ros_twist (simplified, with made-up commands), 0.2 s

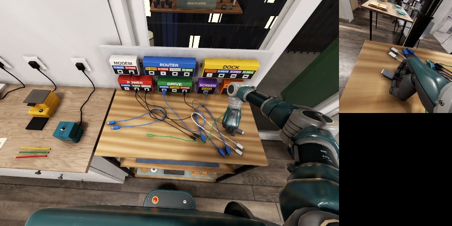R 456 -326 -4, -13 -30 -95, -91 40 0, 8, tips 18 31 107, 18 64 107, 7 44 74, -10 40 66, -22 39 60. Base. Head 3 57. Camera 123 -1 665, 54 3 -84, 5 -100 0

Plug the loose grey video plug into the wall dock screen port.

twist: {linear: {x: 0.000, y: 0.000, z: 0.000}, angular: {x: 0.00, y: 0.00, z: 0.00}}
gripper: {position: 0.001}
thumb: {thumb_x: 0.001, thumb_y: 0.023, thumb_z: -0.001}
index: {index_x: 0.000, index_y: -0.023, index_z: 0.003}
middle: {middle_x: 0.000, middle_y: 0.000, middle_z: 0.000}
ring: {ring_x: 0.000, ring_y: 0.000, ring_z: 0.000}
little: {little_x: 0.000, little_y: 0.000, little_z: 0.000}
cmd_vel: {linear: {x: 0.000, y: 0.000}, angular: {z: 0.00}}
head: {pan: 0.00, tilt: 0.00}
